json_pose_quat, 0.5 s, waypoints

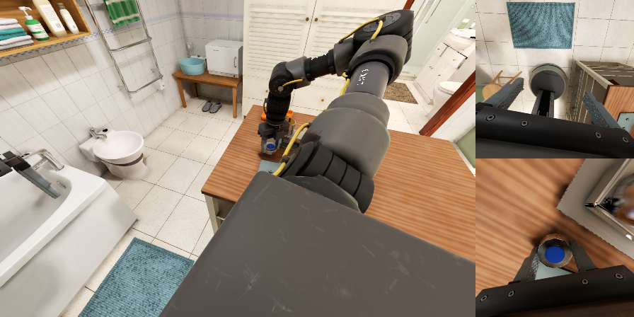R 261 -616 37, 0 0 -100, -61 -79 0, 55. L 458 9 285, 0 0 -100, 0 -100 0, 110. Base. Head -59 46. Camera 92 -71 543, 36 -60 -72, -86 -52 0
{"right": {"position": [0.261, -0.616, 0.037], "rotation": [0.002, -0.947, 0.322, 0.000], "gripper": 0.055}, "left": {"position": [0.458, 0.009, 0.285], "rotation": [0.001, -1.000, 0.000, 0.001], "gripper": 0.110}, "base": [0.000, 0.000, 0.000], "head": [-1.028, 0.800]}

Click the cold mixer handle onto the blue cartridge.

{"right": {"position": [0.249, -0.671, 0.148], "gripper": 0.045}, "left": {"position": [0.457, 0.009, 0.285]}}
